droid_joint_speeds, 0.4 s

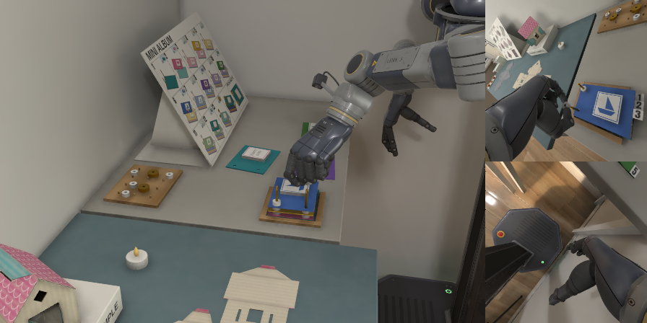R joints 2 -45 -4 142 2 -101 0, 102 -168 762, -65 4 -76, 76 7 -64, 96, tips 15 -12 123, 21 106 124, 4 106 125, -13 107 122, -28 104 102. L joints 82 100 -111 137 44 -79 110, 341 335 875, 0 0 -100, -71 -71 0, 3, tips 18 -34 106, 19 -59 108, 7 -45 63, -10 -42 56, -22 -42 51. Torso joints 510. Base. Camera 273 1249 1401, 19 -87 -46, -98 -21 0

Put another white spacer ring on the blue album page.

[0.00, 0.00, 0.00, 0.00, 0.00, 0.00, 0.00, 0.00, 0.000, 0.000, 0.000, 0.000, 0.000, 0.000, 0.000, 0.000, 0.000, 0.000, 0.000, 0.000, 0.000, 0.000, 0.000, -0.01, -0.07, -0.10, -0.03, -0.12, 0.01, 0.02, 1.00, 0.000, 0.000, 0.000, 0.000, 0.003, -0.001, 0.000, 0.000, 0.000, 0.000, -0.003, -0.001, 0.000, 0.000, 0.000, 0.000, 0.000, 0.000, 0.000]
